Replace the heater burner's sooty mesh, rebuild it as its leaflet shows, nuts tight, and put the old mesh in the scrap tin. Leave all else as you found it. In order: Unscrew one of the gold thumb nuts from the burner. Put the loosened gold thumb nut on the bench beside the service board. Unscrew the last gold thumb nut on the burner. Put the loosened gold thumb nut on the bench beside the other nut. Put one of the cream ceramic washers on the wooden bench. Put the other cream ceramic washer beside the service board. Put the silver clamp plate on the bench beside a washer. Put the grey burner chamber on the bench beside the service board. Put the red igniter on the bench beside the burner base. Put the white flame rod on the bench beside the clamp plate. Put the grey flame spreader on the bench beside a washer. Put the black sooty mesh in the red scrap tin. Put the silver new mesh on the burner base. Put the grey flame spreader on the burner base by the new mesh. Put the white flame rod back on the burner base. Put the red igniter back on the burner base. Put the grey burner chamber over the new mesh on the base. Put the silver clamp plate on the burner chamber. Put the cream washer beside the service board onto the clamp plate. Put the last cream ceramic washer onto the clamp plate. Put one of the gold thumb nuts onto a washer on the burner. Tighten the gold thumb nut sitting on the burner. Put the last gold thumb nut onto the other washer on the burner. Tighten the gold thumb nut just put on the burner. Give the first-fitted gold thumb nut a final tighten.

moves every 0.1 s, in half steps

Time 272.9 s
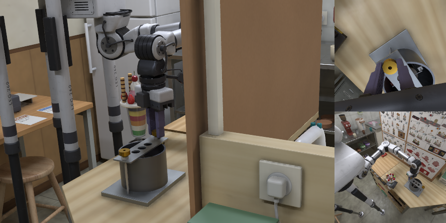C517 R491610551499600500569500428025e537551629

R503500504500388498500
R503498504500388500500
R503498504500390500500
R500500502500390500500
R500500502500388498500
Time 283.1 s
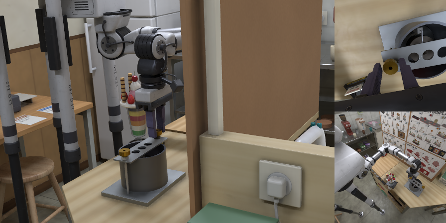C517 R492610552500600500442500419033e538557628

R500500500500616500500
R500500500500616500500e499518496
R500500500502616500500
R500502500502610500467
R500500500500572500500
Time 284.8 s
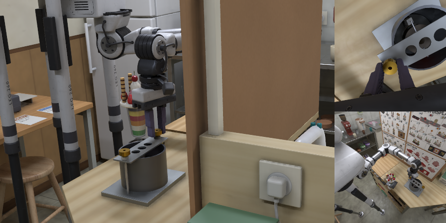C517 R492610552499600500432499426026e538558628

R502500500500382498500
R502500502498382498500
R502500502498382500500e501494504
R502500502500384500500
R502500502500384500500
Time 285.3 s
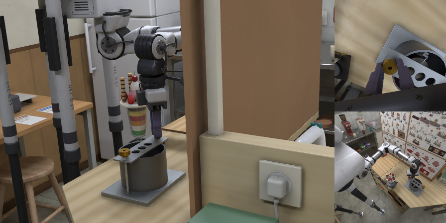C517 R491610551499600500530500405026e538555629

R502498502500382498500
R502498502500382498500
R502498502500384498500
R503498504500384498500
R501498504500382498500
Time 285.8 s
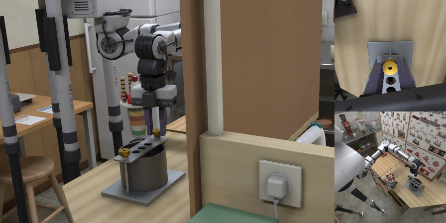C517 R492610551499600500598501478026e537551629

R501498504500382498500
R501498504500384498500
R501498504500384498500
R501498504500384500500e496484501
R501498504500384500500
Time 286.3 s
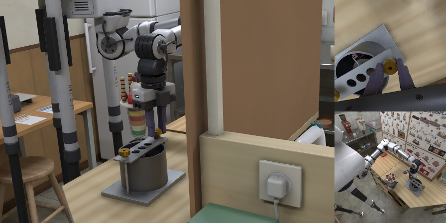C517 R492610551499600499568501574026e537546629

R501498504500382500500
R500498502500382500500
R500498502500384500500
R500498502500384500500
R500498502500390500510
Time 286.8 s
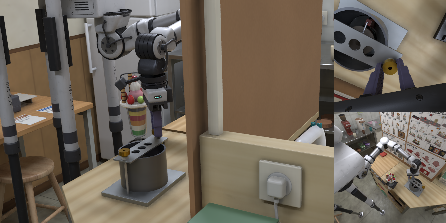C517 R492610551499600500470500595026e535540630

R500498502500430500508
R500498502500472500500
hold
hold
hold
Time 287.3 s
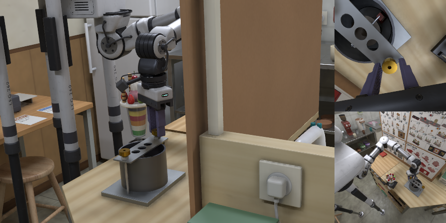C517 R492610552499600500450500587034e534537630

R500500500500508500500
R500500500500546500500
R500500500500590500500
R500502498500612500500e510532498
R500502500500616500500
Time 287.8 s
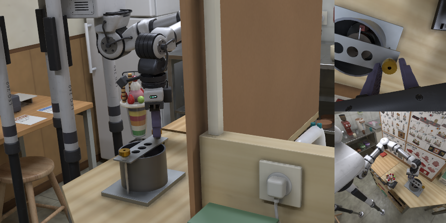C517 R492610552499600500511501599034e535541630

R500500500500616500500
R498500500500616500500
R498500500500616500500
R500500500502616500500
R500500500502616500500e503524495
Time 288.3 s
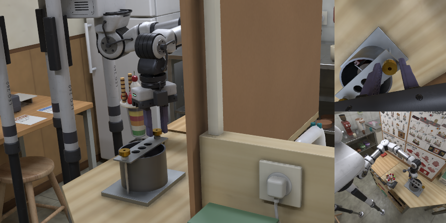C517 R492610552499600500591501541034e537547629

R500500500500616500500
R500500500500616500500
R500500500500616500500
R500500500500618500500
R500500500500618500500
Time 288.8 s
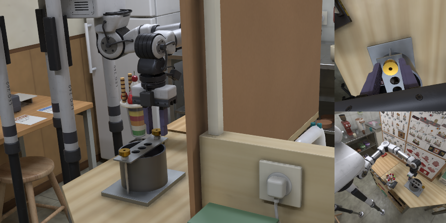C517 R492610552500600499581500441034e538552629

R500500500502616500500e501522496
R500500500502616500500
R500502498502616500500
R500500500500616500500
R498500500500616502500
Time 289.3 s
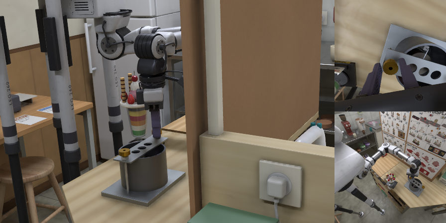C517 R492610552500600499490499400034e538556629

R500500500502616502500
R500500500502616500500
R500500500500616500500
R500500500500616500500e502514502
R500500500500616500500
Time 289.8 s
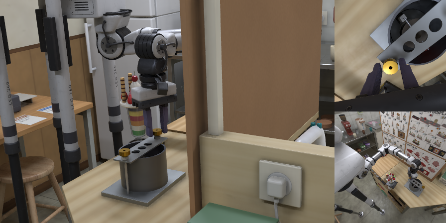C517 R492610552499600500409499458034e538559629

R500500500500618500500
R500500500500610500467
R500500500500572500500
R500500500502530500500
hold
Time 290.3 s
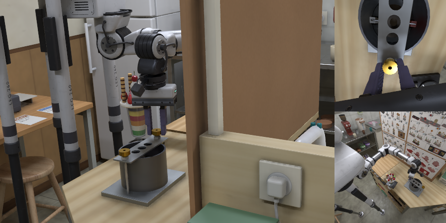C517 R492610552499600500402499521026e538560628

R500500500500502500500
hold
hold
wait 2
R500500500500452500500e500500500
R500500500500406498500
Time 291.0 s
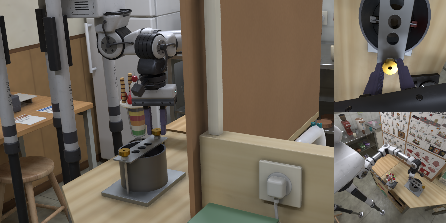C517 R492610552499600500401499511026e538560628

R500500500500384498500
R500500500500384498500
R500500500500384498500
R502500500500384498500e500492502
R502500500500382498500
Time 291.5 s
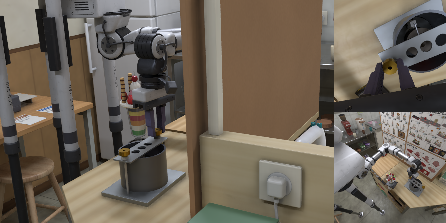C517 R491610552499600500440499420026e538557628

R502500500500382498500
R502500502500382498500
R502500502500384500500
R502500502500384500500
R502500502500382498500
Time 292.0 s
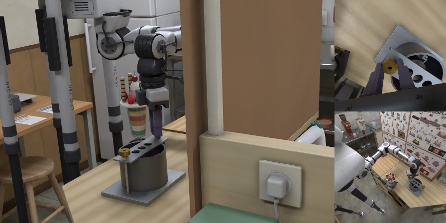C517 R491610551499600500540500408026e538554629

R502500502500382498500e501490504
R503500504500384498500
R503500504500384498500
R503500504500382498500
R501500504500382498500
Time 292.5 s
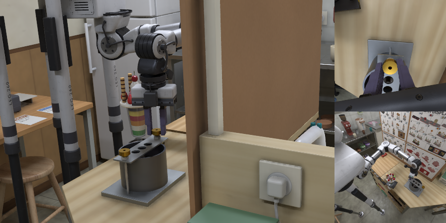C517 R492610551499600500599501489026e537551629

R501500504500384498500
R501500504500384498500
R501500504500384498500
R501500504502382500500
R501500504502382500500
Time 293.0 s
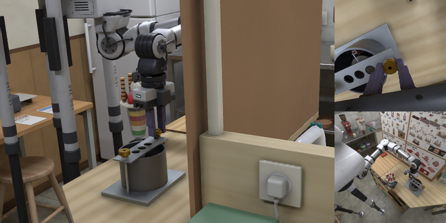C517 R492609551499600499559501581026e536545630

R499500504500384500500
R498500502500384500500
R498500502500384500500e494480499
R500500502500390500510
R500500502500430500507
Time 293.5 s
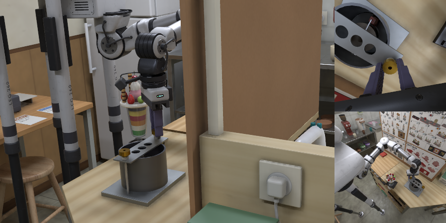C517 R492609552499600499462500592026e535539630

R500500502500472500500
hold
hold
hold
R498500498500508500500
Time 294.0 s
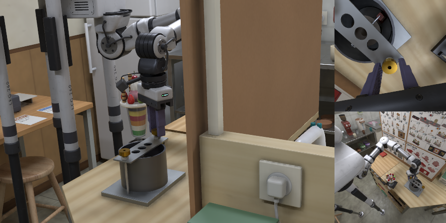C517 R492609552499600500450500587033e535538630

R500500500500544500500
R500500500500582500500
R500500500502602500500
R500500500502608500500
R500500500500608500500
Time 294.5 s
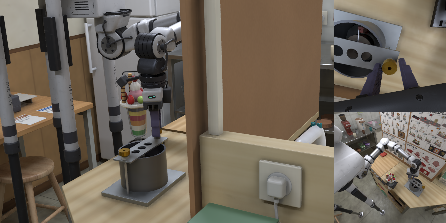C517 R492609552499600500516500599033e536542629

R500500500500608500500
R500500500500608500500e506526499
R500500500500608500500
R500500500500608500500
R500500500500608500500
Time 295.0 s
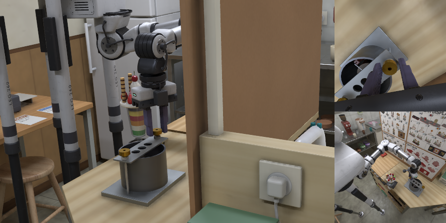C517 R492609552500600500590501543033e537548630

R500500500500608500500
R500502500502608500500
R500502500502608500500
R500500498500606500500e501520496
R500500500500606500500
